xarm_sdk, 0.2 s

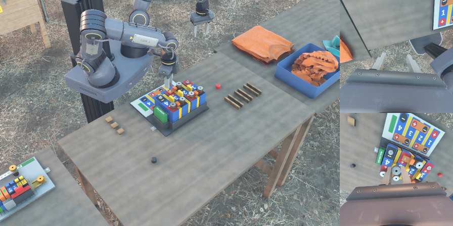R 421 -107 210, 0 -1 -100, -12 99 -1, 24. L 371 330 217, 0 0 -100, -63 -77 0, 58. Base. Camera 992 -1107 1213, -34 60 -72, 87 49 0
right.set_servo_cartesian([420.9, -106.7, 210.2, -179.6, 0.1, -173.2])
right.set_gripper_position(188)
left.set_servo_cartesian([371.3, 329.8, 217.0, -180.0, 0.1, -39.4])
left.set_gripper_position(446)
base.move(0.0, 0.0, 0.0)

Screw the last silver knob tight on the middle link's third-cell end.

right.set_servo_cartesian([410.9, -77.3, 193.2, -180.1, -0.1, -161.8])
right.set_gripper_position(0)
left.set_servo_cartesian([371.3, 329.9, 217.0, -179.9, 0.1, -39.4])
